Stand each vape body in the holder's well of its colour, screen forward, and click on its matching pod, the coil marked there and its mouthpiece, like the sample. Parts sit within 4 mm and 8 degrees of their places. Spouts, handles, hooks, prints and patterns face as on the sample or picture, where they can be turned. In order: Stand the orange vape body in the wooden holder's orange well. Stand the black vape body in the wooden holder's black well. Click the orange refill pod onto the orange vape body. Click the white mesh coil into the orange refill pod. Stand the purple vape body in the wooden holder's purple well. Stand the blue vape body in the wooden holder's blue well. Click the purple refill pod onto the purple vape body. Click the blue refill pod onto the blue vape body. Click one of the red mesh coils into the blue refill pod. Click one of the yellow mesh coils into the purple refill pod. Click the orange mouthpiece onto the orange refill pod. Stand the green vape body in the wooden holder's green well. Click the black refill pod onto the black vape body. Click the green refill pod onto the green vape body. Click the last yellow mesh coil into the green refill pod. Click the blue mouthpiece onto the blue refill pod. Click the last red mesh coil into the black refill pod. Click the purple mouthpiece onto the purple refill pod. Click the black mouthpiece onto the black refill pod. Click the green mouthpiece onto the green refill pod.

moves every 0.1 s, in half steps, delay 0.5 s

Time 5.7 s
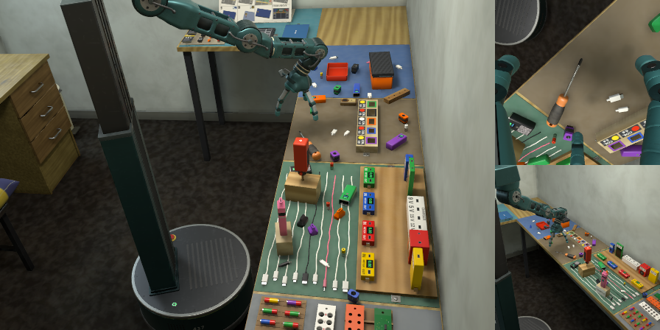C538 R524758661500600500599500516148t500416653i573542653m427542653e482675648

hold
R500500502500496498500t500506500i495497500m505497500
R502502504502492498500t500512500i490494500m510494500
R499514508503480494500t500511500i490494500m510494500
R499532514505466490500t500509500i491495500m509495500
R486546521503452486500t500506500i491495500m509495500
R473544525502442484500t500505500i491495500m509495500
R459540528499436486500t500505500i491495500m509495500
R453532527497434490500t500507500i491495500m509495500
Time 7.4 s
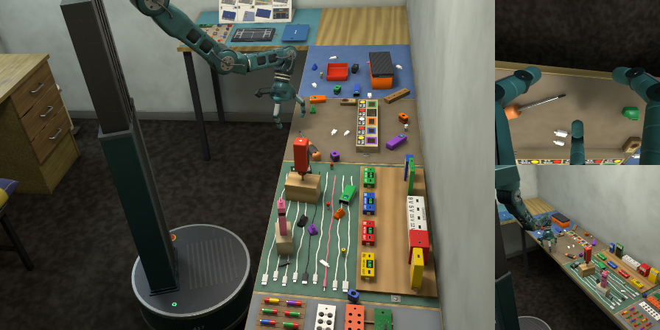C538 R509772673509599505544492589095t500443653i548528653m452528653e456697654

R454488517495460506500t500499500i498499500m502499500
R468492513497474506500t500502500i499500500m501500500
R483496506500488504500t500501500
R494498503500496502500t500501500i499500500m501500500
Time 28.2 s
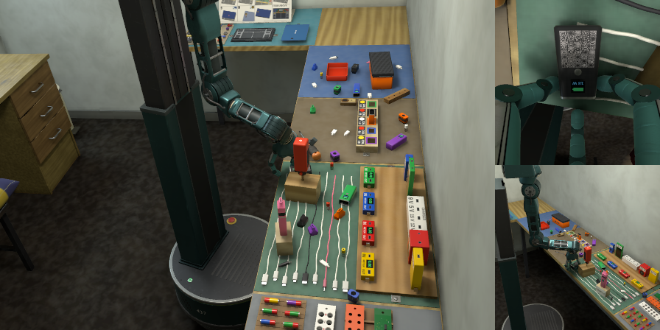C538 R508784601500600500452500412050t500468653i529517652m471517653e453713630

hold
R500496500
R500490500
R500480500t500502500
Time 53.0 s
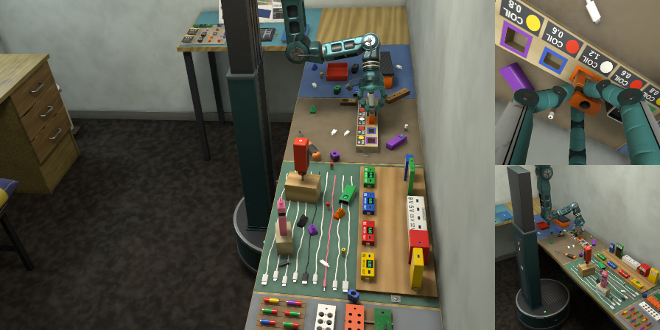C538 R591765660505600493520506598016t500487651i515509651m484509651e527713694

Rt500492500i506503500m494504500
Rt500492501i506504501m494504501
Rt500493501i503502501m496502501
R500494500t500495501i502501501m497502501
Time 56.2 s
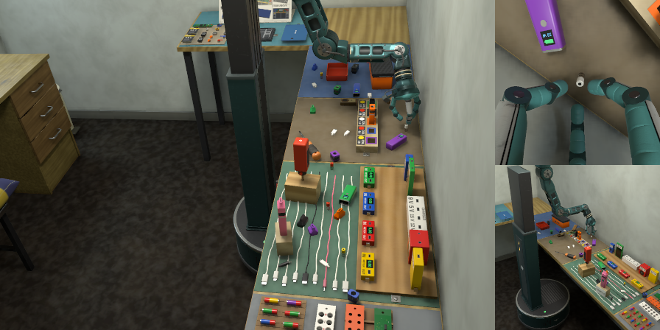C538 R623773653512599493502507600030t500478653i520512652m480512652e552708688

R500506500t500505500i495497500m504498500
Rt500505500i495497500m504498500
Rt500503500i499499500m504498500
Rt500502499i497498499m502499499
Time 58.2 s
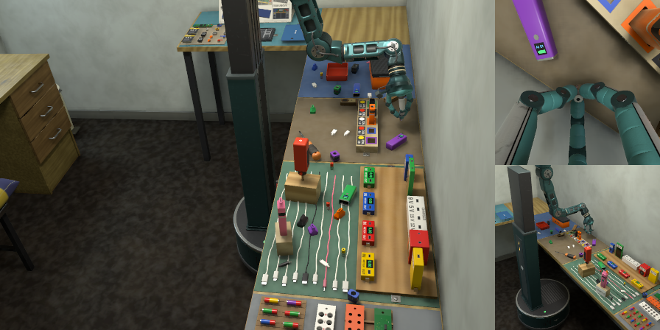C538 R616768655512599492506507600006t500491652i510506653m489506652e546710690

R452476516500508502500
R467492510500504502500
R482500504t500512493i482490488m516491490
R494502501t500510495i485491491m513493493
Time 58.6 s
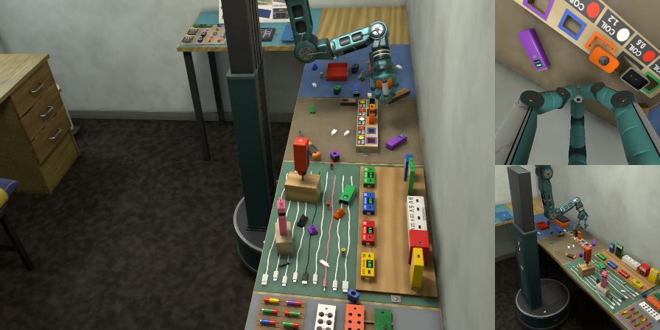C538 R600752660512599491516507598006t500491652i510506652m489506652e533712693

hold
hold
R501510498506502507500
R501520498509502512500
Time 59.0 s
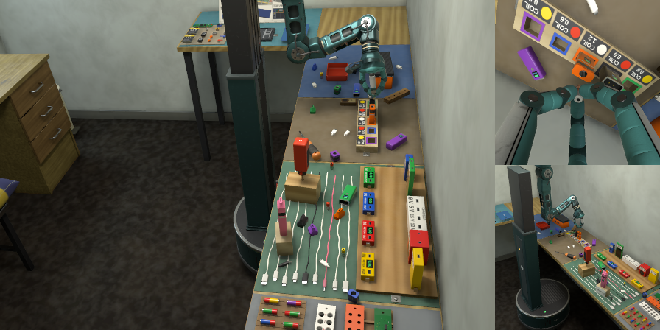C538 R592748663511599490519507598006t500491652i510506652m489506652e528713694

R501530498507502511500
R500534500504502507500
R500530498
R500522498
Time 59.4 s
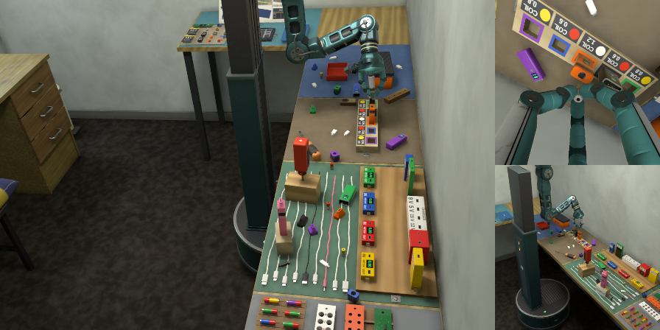C538 R592749663509599492519506598006t500490652i510506652m489506652e528713694

R498522500
R499522502
R500514500
hold
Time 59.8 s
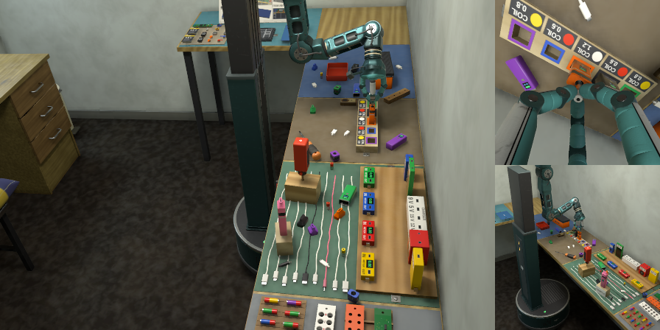C538 R592755662503600495521504598006t500490652i510506652m489506652e530712693

Rt500512493i483490489m516492490
Rt500514493i481489488m518491489
Rt500515491i480488486m519490487
Rm519490488
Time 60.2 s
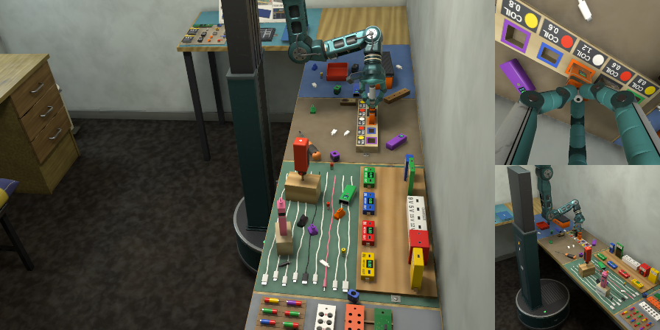C538 R592760662503600495521504598006t500490652i510506652m489506652e530713693

R500500500m519490488
R500482500m519490488
R500462500t500512493i482490488m516492490
R502450500t500510495i485491491m513493493
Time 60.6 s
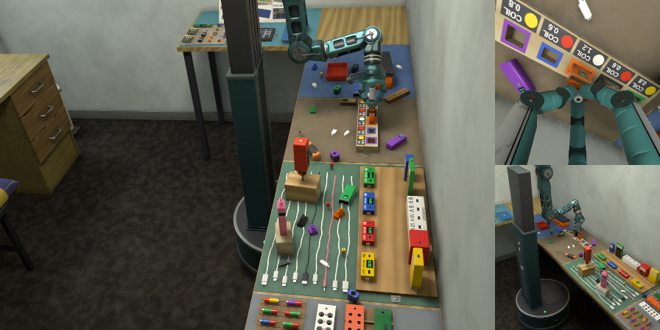C538 R592759662503600495521504598006t500491652i510506652m489506652e530713693

R500452500m513493493
R500468500m513493493
Rm514493492
hold
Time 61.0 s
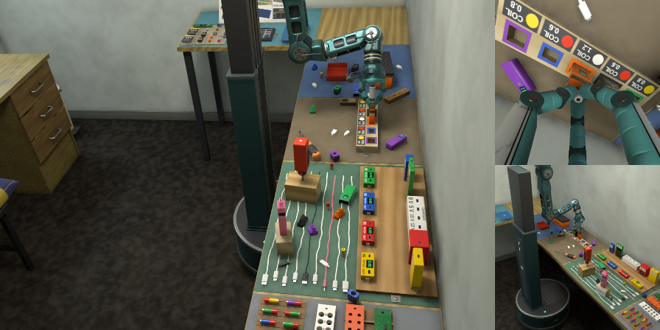C538 R592757662503600495521504598006t500491652i510506652m489506652e530713693

hold
R500510500500498500500
R500520500
R498528500502498501500
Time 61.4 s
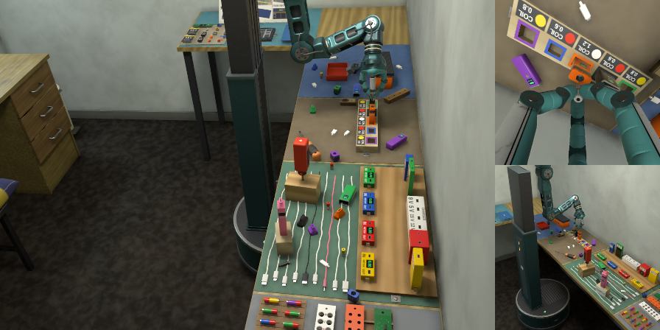C538 R592749662503600495521504598006t500490652i510506652m489506652e532712693

R500530500
R500528500500500500500
R500522500
R500522500
R500522500
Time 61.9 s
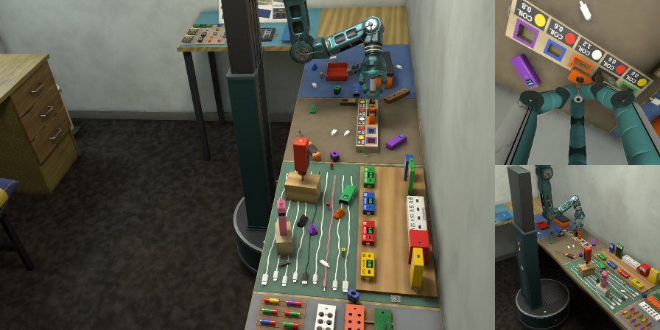C538 R592751662503600495520504598006t500490652i510506652m489506652e531712693

R500514500
hold
Rt500512494i483490490m516492491
Rt500513493i481489488m518491489
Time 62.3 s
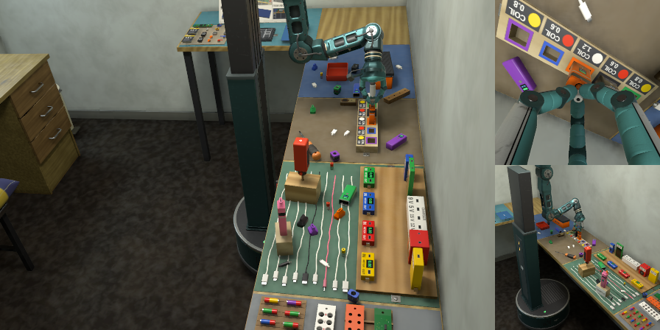C538 R592757662503600496519503598006t500490652i510506652m489506652e530712693

Rt500515492i480488486m520490488
Rm519490488
Rt500511494i484491490m515492491
R500500500t500504498i494497497m505497497
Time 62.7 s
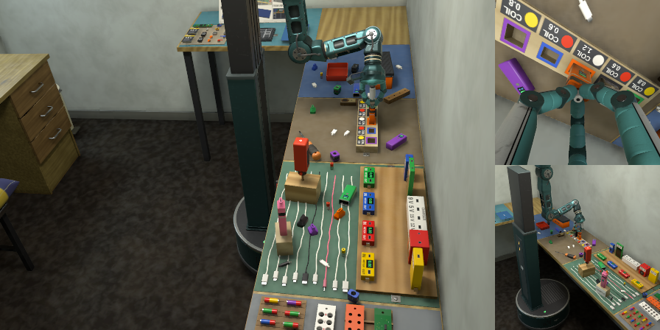C538 R592760662503600496519503598006t500491652i510506652m489506652e530712693

Rt500499500i501500500m499500500
R500500500t500499500i501501500m499501500
Rt500498500i502501500m499501500
R500498502t500498500i502501500m498501500
R500494502t500493500i505503500m495503500
R500488502i505503500
R500484502t500495500m497501500
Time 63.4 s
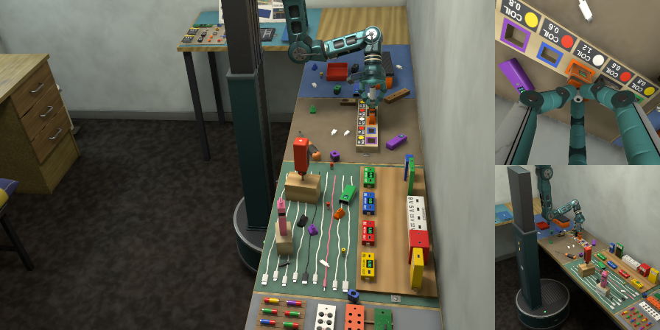C538 R592759662503600496519503598008t500490652i511506652m488507652e530713693

R500488502
hold
hold
hold
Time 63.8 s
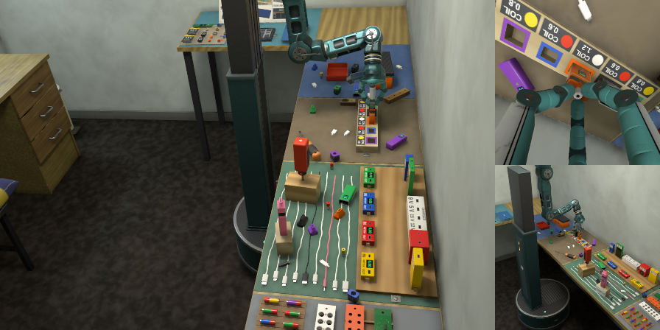C538 R592759663503600496519503598017t500484652i514508652m485509652e530713693

R502498500t500505500i496498500m504498500
hold
Rt500505500i496498500m504498500
R500502500t500505500i496497500m504498500
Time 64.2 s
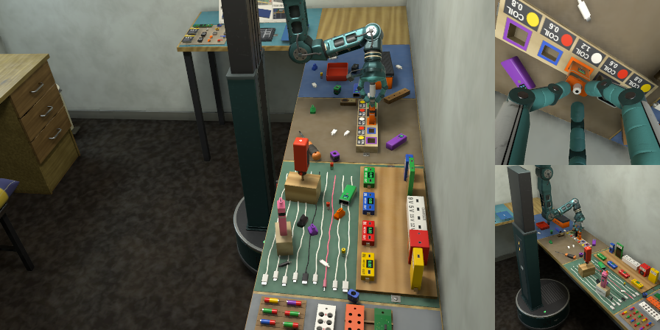C538 R592757663503600496519503598023t500481652i517510652m483510652e530713693

Rt500505500i496498500m504498500
Rt500505500i496497500m504498500
Rt500505500i495497500m504498500
R500502500t500505500i495497500m504497500
R498506500i495497500m504497500
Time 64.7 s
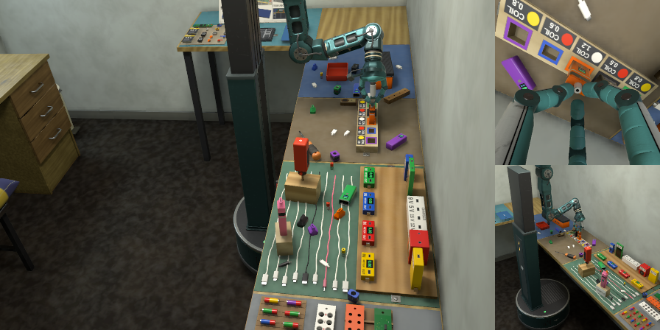C538 R592757663503600496519503598012t500487653i513507653m487507652e530712693

R498510500m505497499
R497512503500500502500t500508496i491495494m508495495
R497516503
R497522503
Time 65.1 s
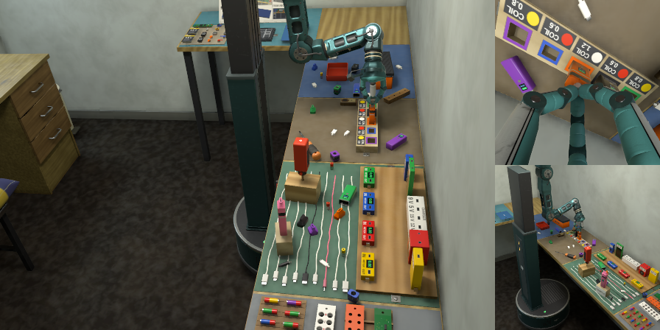C538 R592757663503600496519503598002t500493653i508505653m491505653e530712693

R497524503503500503500
R495522503
hold
R495522503
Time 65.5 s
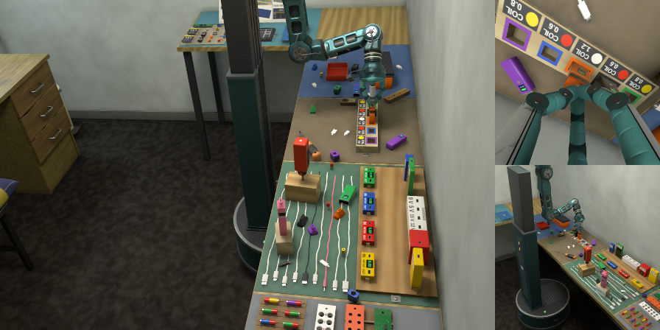C538 R592758663503600496519504598000t500494653i507504653m493504653e530712693

hold
R495520503t500506497i492495496m507496496
R499510502500500502500t500494500i502501499m497502499
R502498500500500500500t500477502i521512501m479512501
R505488495500498500500t500460501i532518501m467519501
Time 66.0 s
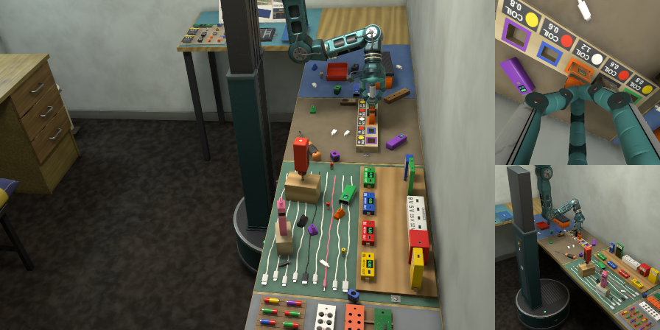C538 R592758663503600496519504598000t500494652i507504653m493504652e530712693

R505478486500496500500t500464500i531518500m470517500
R512478462502488501500t500478498
R522486439503480503500t500492499
R540504427503474505500t500498500m497502500
R556522427503472505500
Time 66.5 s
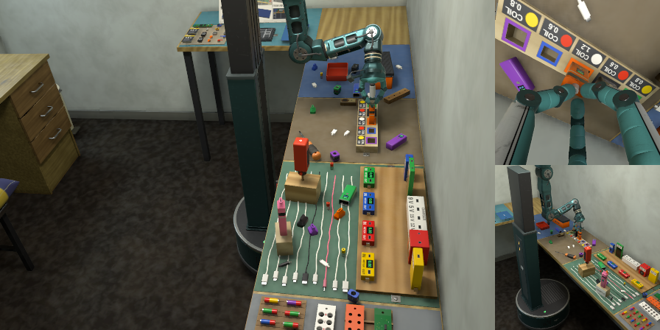C538 R592758663502600495519504598023t500480653i517510653m482510653e530713693

R571544438503474503500
R577562453502476500500
R570566467500480498500
R558560478500484498500
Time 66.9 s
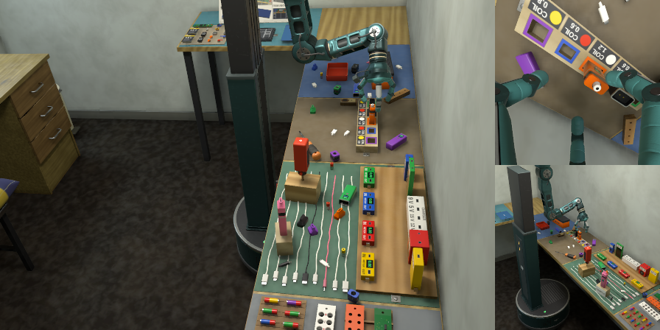C538 R595754654501600497509503600080t500451652i542524652m459524652e534712692

R540544486500490498500
R523530492
R510516498500498498500
hold
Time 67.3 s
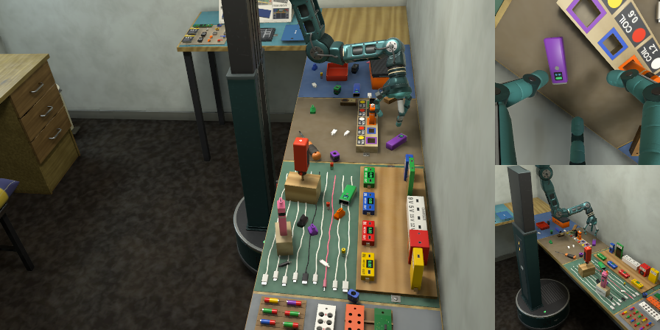C538 R610764642499600500490500600081t500451652i542524652m458524653e546710686

hold
hold
R500512502500502498500t500506500i495497500m505497500
R500524502t500511500i490494500m510494500
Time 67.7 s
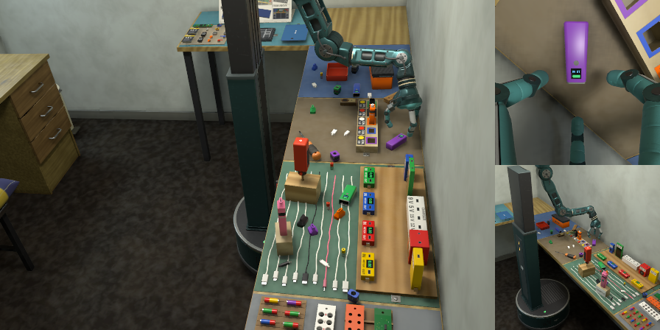C538 R617773639499600500484500599081t500451652i542525652m458524653e554707682

R500532500t500512500i490494500m510494500
R502534500t500512500i490494500m511494500
R500532500500502500500t500512500i490494500m511494500
R500528500t500512500i490494500m511494500
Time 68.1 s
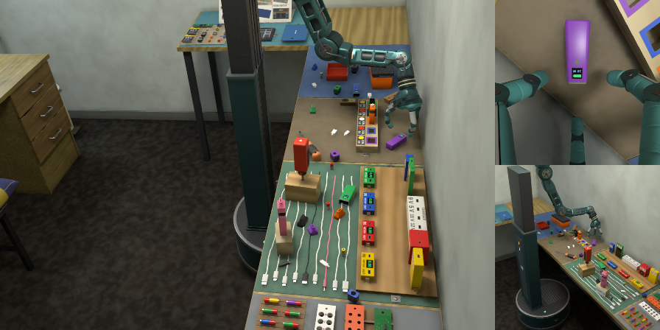C538 R618773639500600500484500599081t500451652i542524652m458524653e555707682

R500522500t500505500i491495500m505497500
R500516500t500505500i496497500m505497500
R500508500t500502499i499499499m502499499
hold
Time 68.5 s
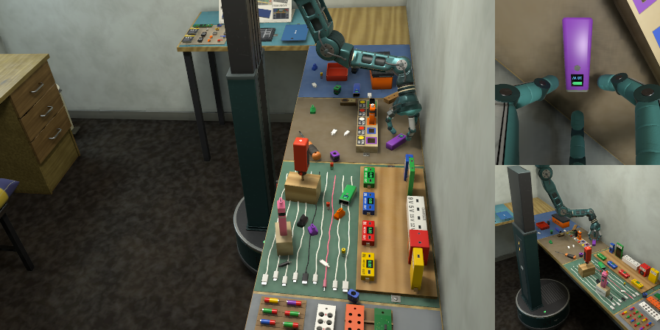C538 R618780639500600500485500599053t500466653i531518652m470517653e555706682

hold
Rt500501500
hold
hold
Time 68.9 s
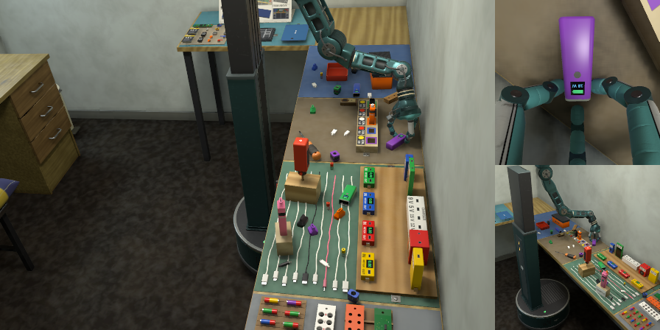C538 R618784639500600500485500599035t500475653i523513653m478513653e557705681

R500496500
R500490500
R500478500
R500468500
R500458500
R500454500
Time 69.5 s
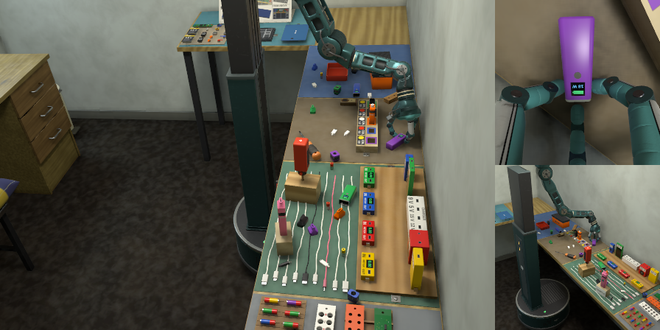C538 R618784639500600500485500599034t500475652i523513652m479512652e557705681

R500454500
R500458500
R502468500
R502480500
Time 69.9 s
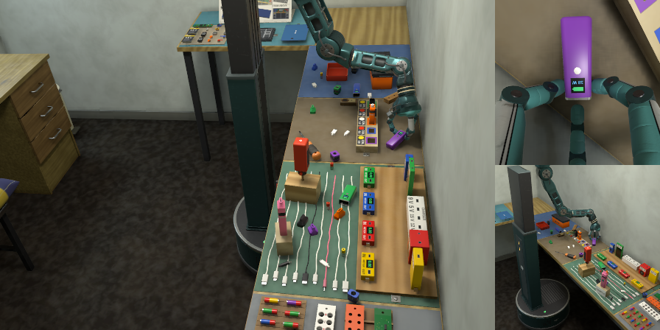C538 R618779639501600500485500599035t500475653i523514652m479512652e556706682

R500490500
hold
hold
hold
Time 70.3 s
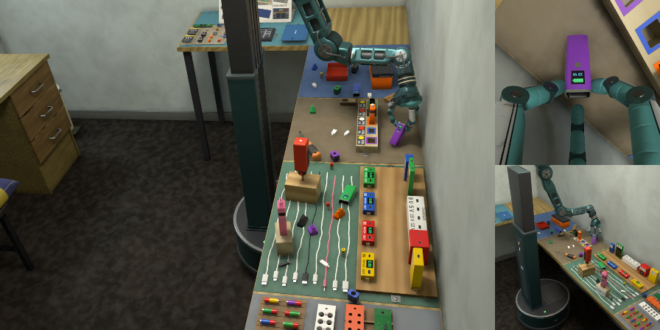C538 R618769639501600500485500599035t500475653i523514652m479512652e554707682

R500488500t500503499i496498499m503498499
R496476499500504498500
R478466495499516494500t500504498
R458460489498532490500t500504499
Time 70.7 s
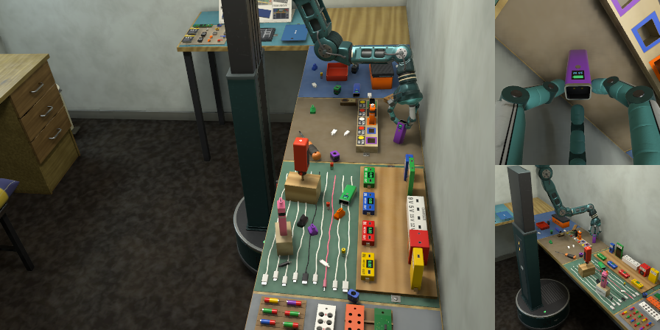C538 R618768639500600500485500599035t500475653i523513652m479512652e554707682

R440456483499550486500
R431454479502562483500i496498499m501499500
R426460476504566483500t500504498i495497498m502499499
R425468477506568482500t500505498i494496498m503498499
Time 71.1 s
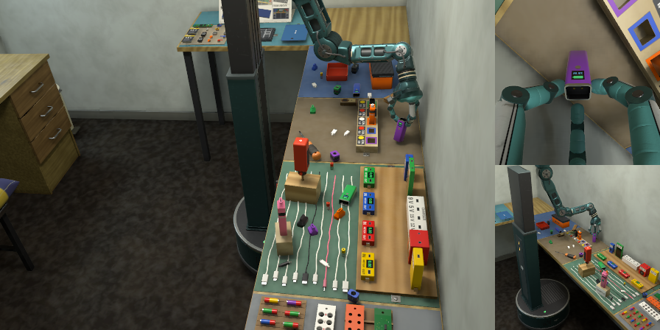C538 R617764639502600500488500599032t500475652i523513652m481511651e553707682

R429482480506562484500i492496498m503498499
R439492484507552486500t500506498i491495497m503498499
R456498490506534490500m503498499
R474502494503520495500
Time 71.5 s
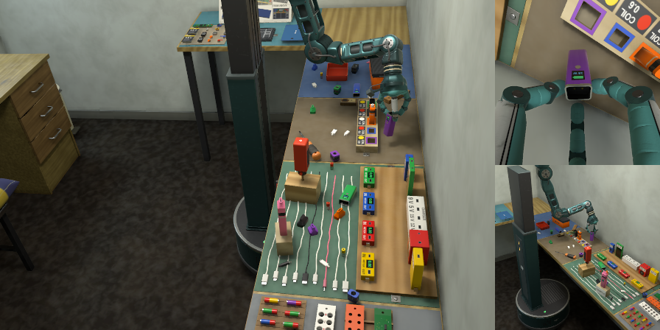C538 R603754635514599497530499595031t500476652i523513652m482510651e544710684

R489504496501510498500
hold
hold
hold
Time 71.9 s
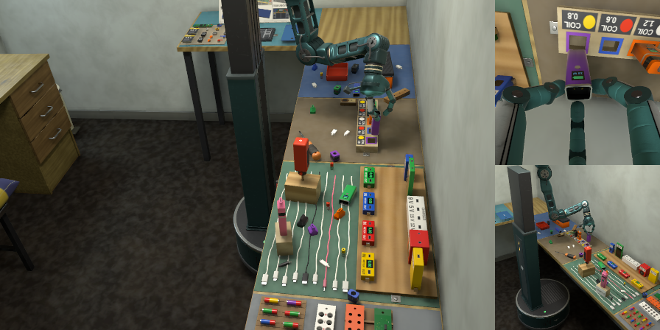C538 R590752631523597495562489577027t500477652i522513652m486508650e537711686

R498510500501500498500
R498520500505500495500
R498528500505498495500
R498530499
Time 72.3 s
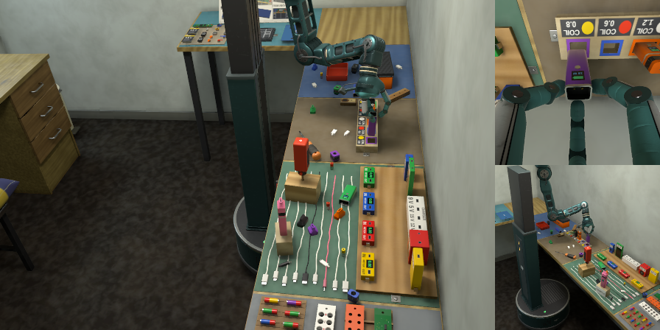C538 R589752631524597494566488574026t500477652i522513652m487507649e536712686

R500528500500500498500
R500524500
R500524502
R500528500
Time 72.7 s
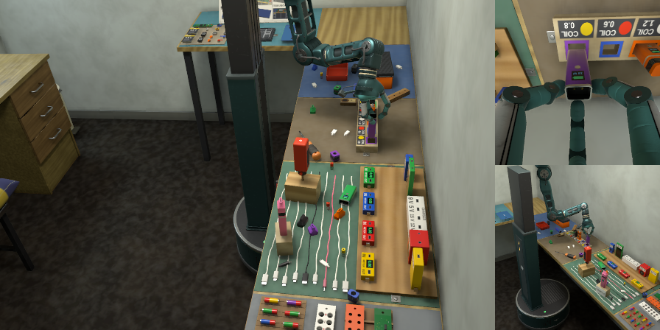C538 R589755631526596496565485574026t500477652i522513652m487507649e535712686

R500526500
R498522500
R500512500
R500504500
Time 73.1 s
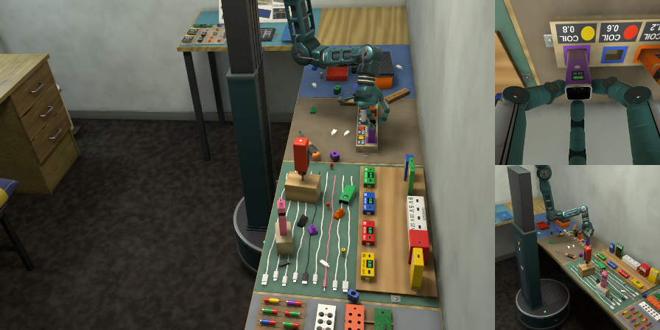C538 R589761631527596497565484574026t500477652i522513652m487507649e534712687

hold
hold
R500502500t500503499i496498499
R500500500t500499500i499500500
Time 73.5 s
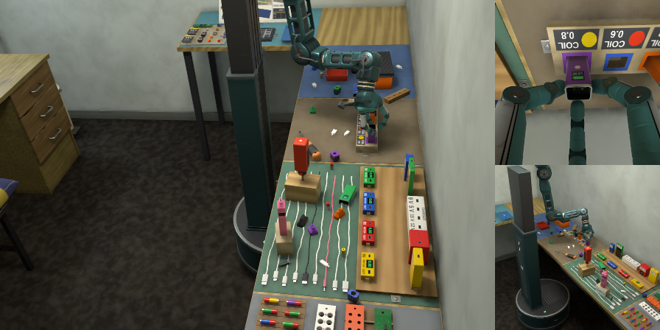C538 R589766631527596497565484574026t500477652i522513652m487507649e533712688

Ri501500500m499501500
Rt500498500i501501500m498501500
Rt500498500i502501500m497502500
Rt500497500i502501500m497502500
Rt500494500i506503500m490505502
R500494500i504502500m490506502
R498486500i502501500m491505502
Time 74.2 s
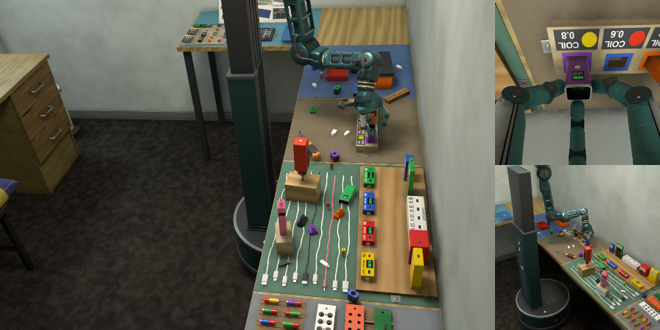C538 R589765631527596496565484574028t500475652i523513652m487508649e533712688

R497472505498496500500
R495460515497492503500m497502501
R496454534493480506500m498501501
R496460561486462510500
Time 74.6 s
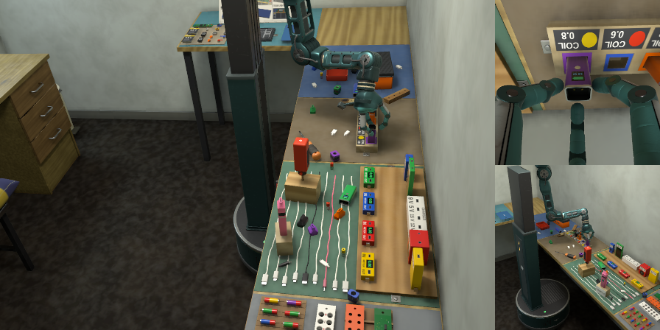C538 R589766631527596497565484574040t500470652i527516652m480511650e533712688

R497470583480448513500
R498478593481440515500
R496484596481438517500
R496492594483438516500
